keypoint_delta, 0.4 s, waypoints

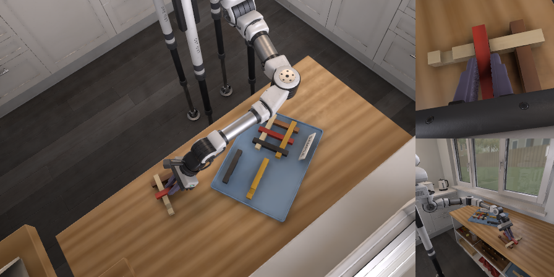R -272 1064 359, -64 71 -30, -43 0 90, 17. Base. Camera 1092, -11 88 46, 99 13 0

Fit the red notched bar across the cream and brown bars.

R501510500497501505503501493 B500500500
